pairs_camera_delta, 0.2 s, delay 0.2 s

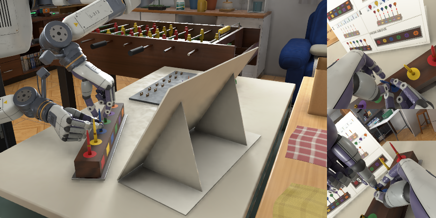R -178 43 851, 95 18 27, 18 39 -90, 0, tips 15 37 125, 16 56 125, 7 44 64, -10 42 57, -22 41 52. L -170 10 839, 0 92 38, -100 -3 8, 4, tips 15 -33 124, 15 -61 126, 7 -44 74, -10 -40 66, -22 -39 59. Base. Camera 448, 0 -92 -40

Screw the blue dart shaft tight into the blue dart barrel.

R: position x=+0 y=+0 z=+0 rotation rx=+0.0 ry=+0.0 rz=-0.1 thumb thumb_x=+1 thumb_y=+7 thumb_z=-2 index index_x=+1 index_y=-7 index_z=-2 middle middle_x=+0 middle_y=+0 middle_z=+0 ring ring_x=+0 ring_y=+0 ring_z=+0 little little_x=+1 little_y=-1 little_z=+1 | L: position x=-3 y=+0 z=+1 rotation rx=+0.6 ry=-30.8 rz=-13.1 grip=-1 thumb thumb_x=+0 thumb_y=+0 thumb_z=+0 index index_x=+0 index_y=+0 index_z=+0 middle middle_x=+0 middle_y=+1 middle_z=-1 ring ring_x=+0 ring_y=+0 ring_z=+0 little little_x=+0 little_y=+0 little_z=+0 | base forward=+0 left=+0 turn_left=+0.0
